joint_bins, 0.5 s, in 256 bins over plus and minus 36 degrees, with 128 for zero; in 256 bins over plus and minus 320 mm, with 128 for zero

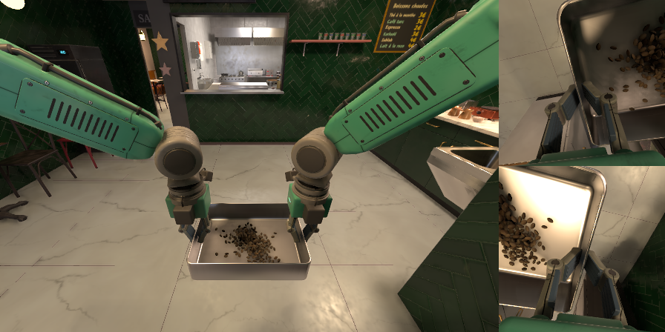R joints 144 5 33 115 -35 -41 53, 419 -117 1082, 0 1 -100, 0 -100 -1, 4. L joints 133 18 48 115 -58 -54 71, 418 120 1083, 1 0 -100, 0 -100 0, 4. Torso joints 409. Base. Head 0 30. Camera 134 0 1437, 86 0 -50, 0 -100 0

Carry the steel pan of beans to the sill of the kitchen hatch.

128 128 128 128 128 128 128 0 128 128 128 128 128 128 128 0 128 157 129 128 128 128
